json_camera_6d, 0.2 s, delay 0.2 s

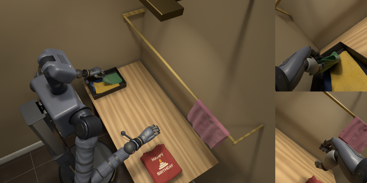R 96 264 1333, 45 13 88, 61 -77 -20, 46, tips 15 17 124, 21 77 125, 4 77 125, -13 77 121, -28 79 109. L -301 -130 1750, 41 33 85, -78 62 13, 0, tips 16 -42 123, 21 -57 126, 4 -57 125, -12 -52 122, -28 -54 109. Base. Camera 2248, 4 -59 -81
{"right": {"position": [0.096, 0.264, 1.333], "rotation": [-0.654, -0.624, 0.427, 0.605, -0.771, -0.199], "gripper": 0.046, "thumb": [0.015, 0.017, 0.124], "index": [0.021, 0.077, 0.125], "middle": [0.004, 0.077, 0.125], "ring": [-0.013, 0.077, 0.121], "little": [-0.028, 0.079, 0.109]}, "left": {"position": [-0.301, -0.130, 1.750], "rotation": [0.484, 0.715, -0.504, -0.775, 0.618, 0.133], "gripper": 0.000, "thumb": [0.016, -0.042, 0.123], "index": [0.021, -0.057, 0.126], "middle": [0.004, -0.057, 0.125], "ring": [-0.012, -0.052, 0.122], "little": [-0.028, -0.054, 0.109]}, "base": [0.000, 0.000, 0.000]}

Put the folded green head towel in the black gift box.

{"right": {"position": [0.096, 0.264, 1.333], "rotation": [-0.654, -0.624, 0.428, 0.605, -0.771, -0.199], "gripper": 0.046, "thumb": [0.015, 0.017, 0.124], "index": [0.021, 0.077, 0.125], "middle": [0.004, 0.077, 0.125], "ring": [-0.013, 0.078, 0.121], "little": [-0.028, 0.079, 0.109]}, "left": {"position": [-0.322, -0.113, 1.755], "rotation": [0.484, 0.716, -0.503, -0.783, 0.611, 0.116], "gripper": 0.000, "thumb": [0.017, -0.054, 0.118], "index": [0.020, -0.047, 0.122], "middle": [0.005, -0.054, 0.123], "ring": [-0.012, -0.052, 0.122], "little": [-0.028, -0.054, 0.109]}, "base": [0.000, 0.000, 0.000]}
